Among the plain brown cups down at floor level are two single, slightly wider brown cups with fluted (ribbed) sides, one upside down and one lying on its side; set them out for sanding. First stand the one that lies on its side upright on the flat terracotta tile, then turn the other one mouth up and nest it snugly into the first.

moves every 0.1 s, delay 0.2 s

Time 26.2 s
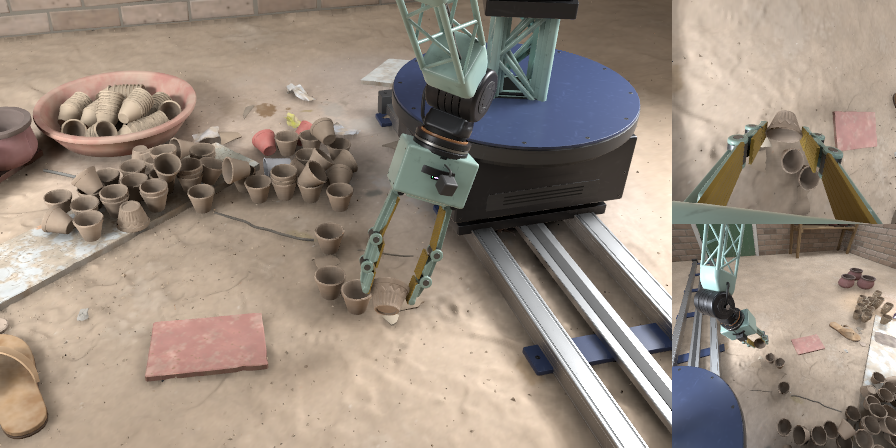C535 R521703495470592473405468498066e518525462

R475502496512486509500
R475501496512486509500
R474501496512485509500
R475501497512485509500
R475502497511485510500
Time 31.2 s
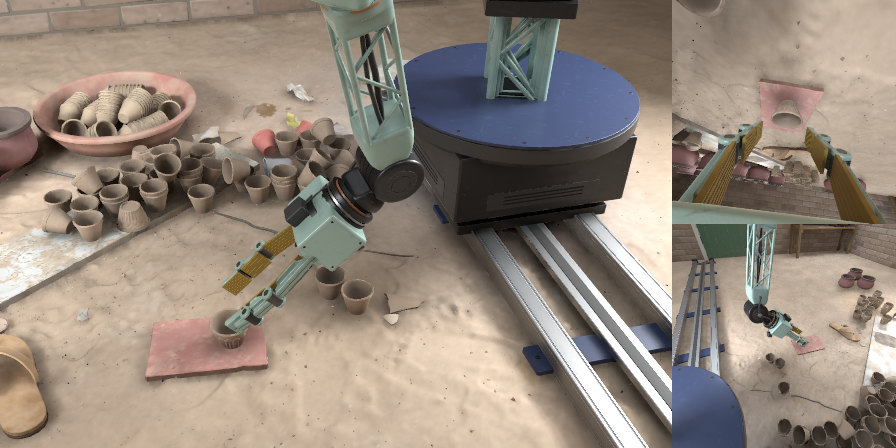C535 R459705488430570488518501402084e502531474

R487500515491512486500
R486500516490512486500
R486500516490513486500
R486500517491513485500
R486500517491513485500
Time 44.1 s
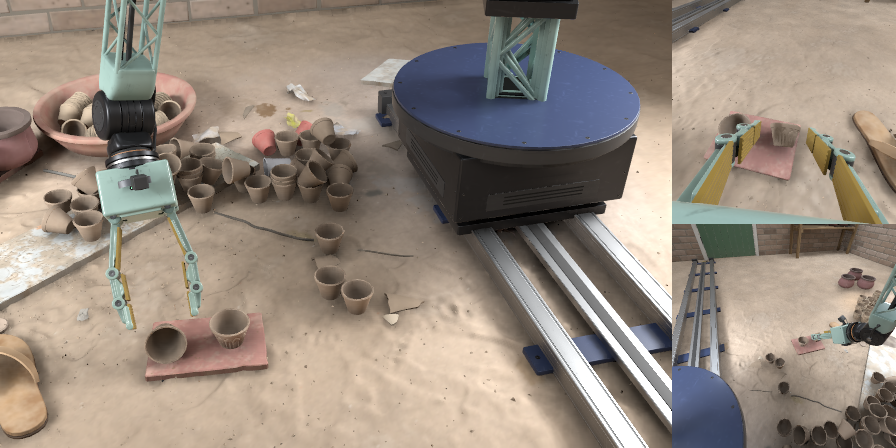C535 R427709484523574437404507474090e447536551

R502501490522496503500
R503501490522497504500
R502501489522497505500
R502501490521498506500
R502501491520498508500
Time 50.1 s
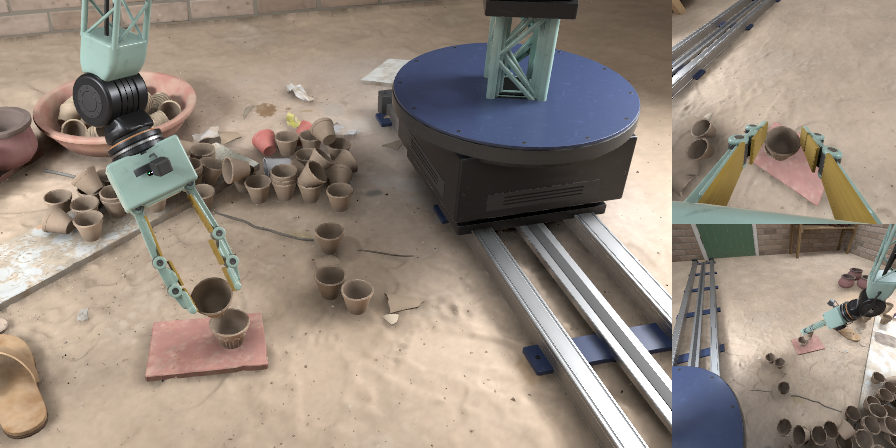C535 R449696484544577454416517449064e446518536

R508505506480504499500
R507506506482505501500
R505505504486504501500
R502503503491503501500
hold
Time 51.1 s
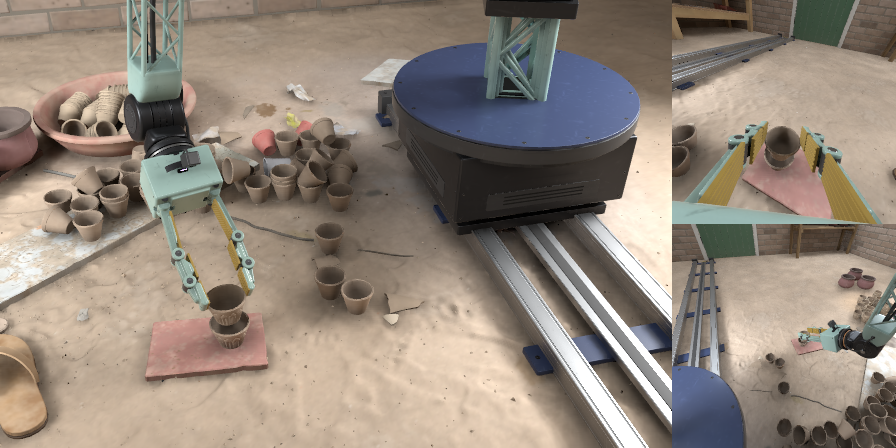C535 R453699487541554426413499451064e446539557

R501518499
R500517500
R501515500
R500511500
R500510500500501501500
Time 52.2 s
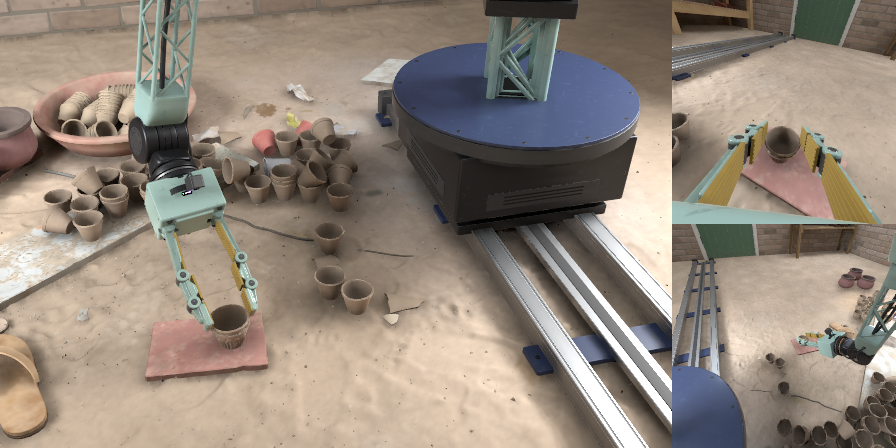C535 R454710487541553426413499451064e453552559

hold
hold
hold
R500500500
hold
hold
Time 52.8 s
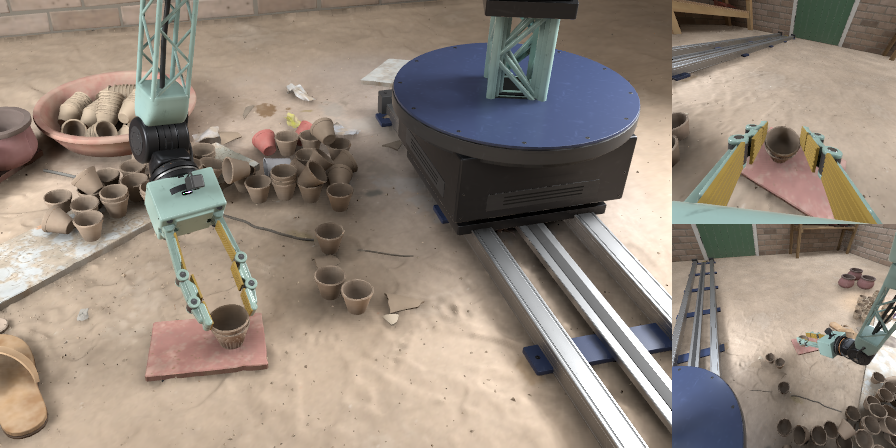C535 R454710487541553426413499451064e452552559

hold
hold
R500500500500500500530
hold
hold
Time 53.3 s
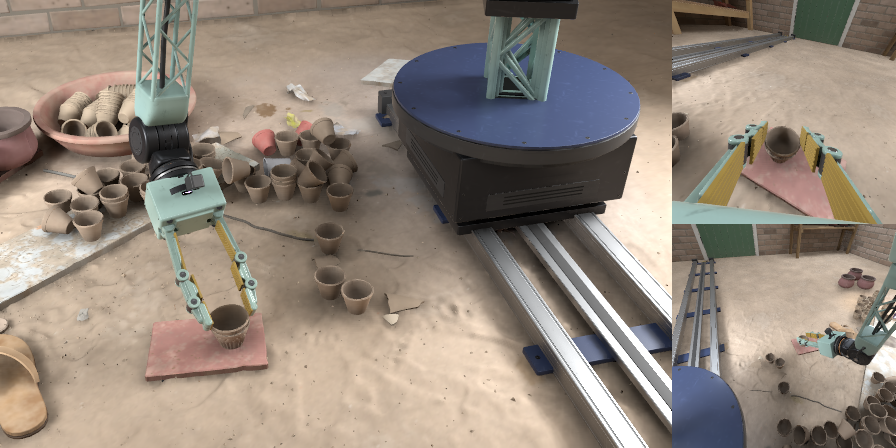C535 R454710487541553426413499451064e452552559

hold
hold
hold
R500497501
R499493504501500500500
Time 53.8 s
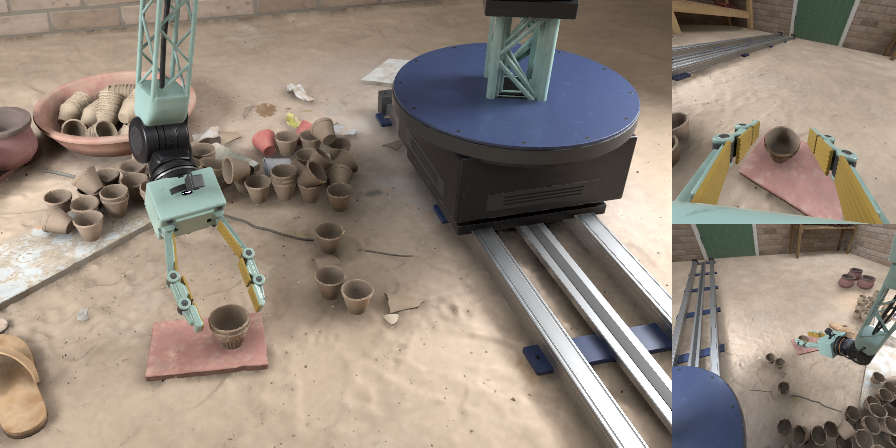C535 R454710487541553426413499451095e452552559

R496481508
R493465513
R490453517
R489449518
R490456515
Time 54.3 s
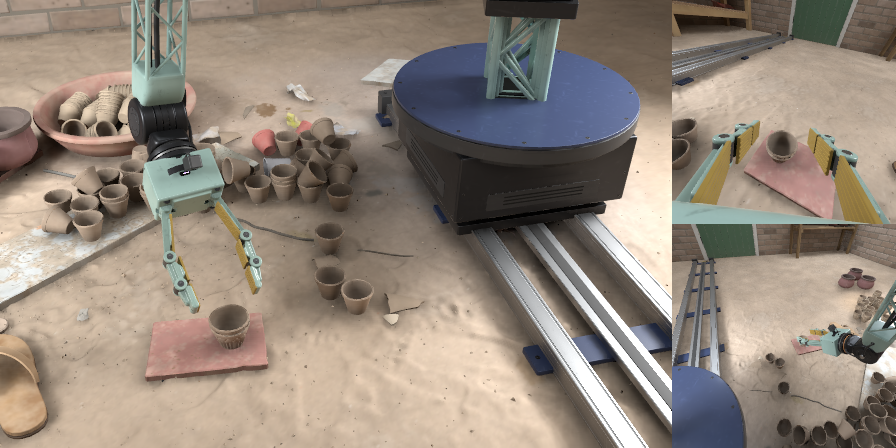C535 R452700491539554425412498453095e447542560

R493469510500497497500
R496483506
hold
hold
R500500499
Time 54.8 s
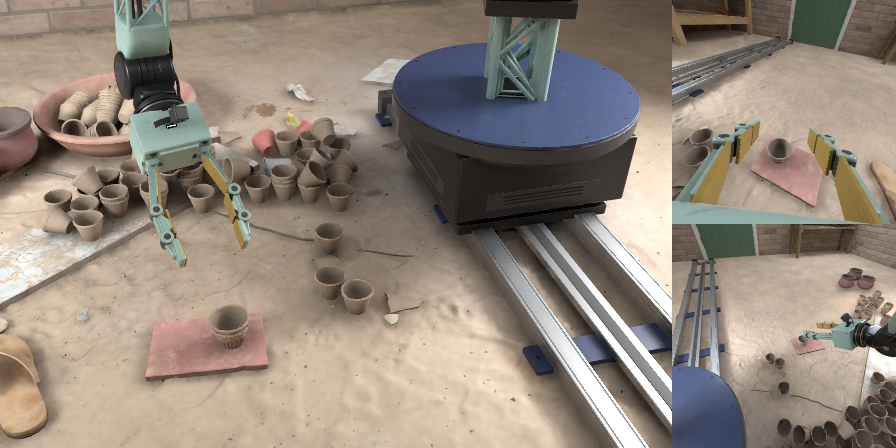C535 R448683497540554426412500452095e437522564

hold
hold
hold
hold
hold
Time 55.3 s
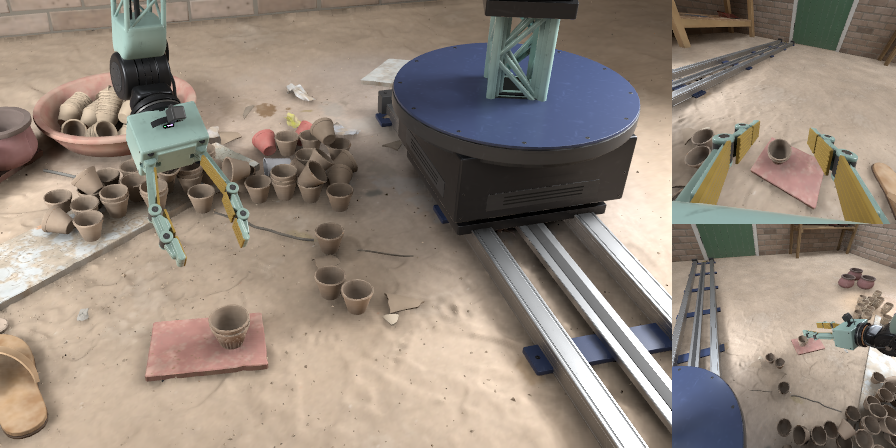C535 R448683497541554426413500451095e438523565

hold
hold
hold
hold
hold
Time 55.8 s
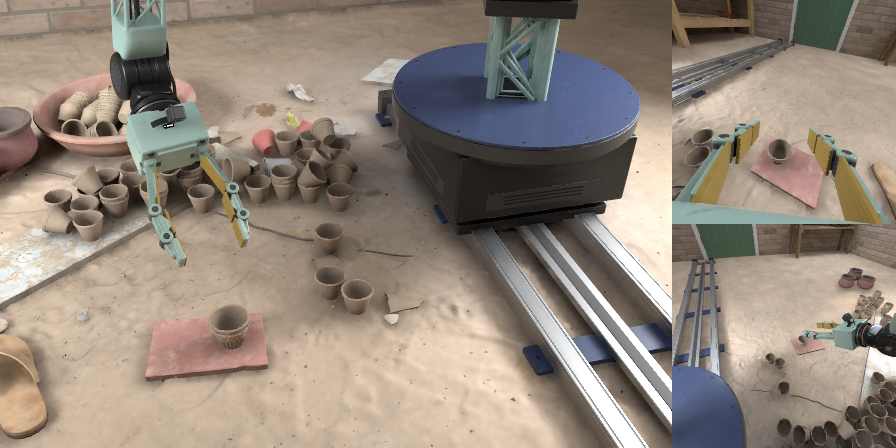C535 R448683497541553426413500451095e438523565

done
